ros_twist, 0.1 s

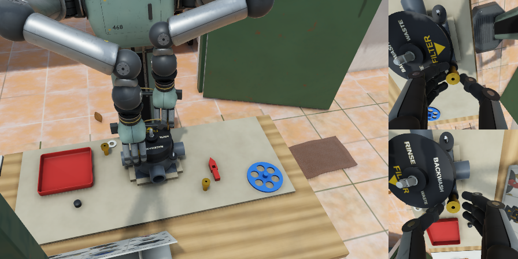R 551 -65 155, -1 0 -100, 100 -4 -1, 36, tips 0 -28 145, 23 25 146, 0 25 147, -23 26 146. L 432 56 156, -1 1 -100, -96 29 1, 22, tips 0 20 145, 23 -16 146, 0 -20 147, -23 -17 146. Base. Camera 1189 -75 930, -65 20 -73, 25 97 4

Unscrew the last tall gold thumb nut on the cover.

right_twist: {linear: {x: 0.000, y: 0.000, z: 0.000}, angular: {x: 0.00, y: 0.00, z: 0.00}}
right_gripper: {position: 0.025}
right_thumb: {thumb_x: 0.000, thumb_y: 0.000, thumb_z: 0.000}
right_index: {index_x: 0.000, index_y: 0.000, index_z: 0.000}
right_middle: {middle_x: 0.000, middle_y: -0.011, middle_z: 0.000}
right_ring: {ring_x: 0.000, ring_y: -0.016, ring_z: 0.000}
left_twist: {linear: {x: 0.000, y: 0.000, z: 0.000}, angular: {x: 0.00, y: 0.00, z: 0.00}}
left_gripper: {position: 0.024}
left_thumb: {thumb_x: 0.000, thumb_y: 0.000, thumb_z: 0.000}
left_index: {index_x: 0.000, index_y: 0.000, index_z: 0.000}
left_middle: {middle_x: 0.000, middle_y: 0.000, middle_z: 0.000}
left_ring: {ring_x: 0.000, ring_y: 0.000, ring_z: 0.000}
cmd_vel: {linear: {x: 0.000, y: 0.000}, angular: {z: 0.00}}
